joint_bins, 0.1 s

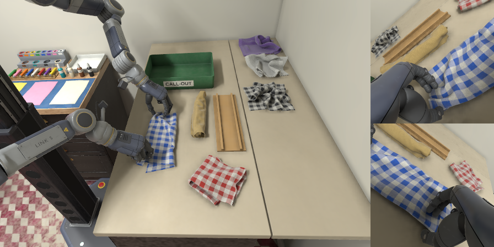R joints 77 40 -133 108 -6 -57 72, 382 -112 21, 3 11 -99, 100 4 3, 32, tips 15 23 124, 23 70 125, 6 71 125, -10 40 66, -22 39 59. L joints 54 56 -124 102 9 -51 80, 426 105 24, -1 -10 -99, -99 14 0, 33, tips 15 -23 124, 24 -71 125, 6 -71 125, -10 -40 66, -21 -39 60. Torso joints 783. Base. Camera 602 -599 641, -8 71 -70, 100 4 -7

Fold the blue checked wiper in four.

128 128 127 127 127 129 128 87 128 128 128 128 128 128 128 128 128 128 128 128 128 128 128 128 127 128 128 127 128 128 89 128 128 128 128 128 128 128 128 128 128 128 128 128 128 128 128 128 128 128
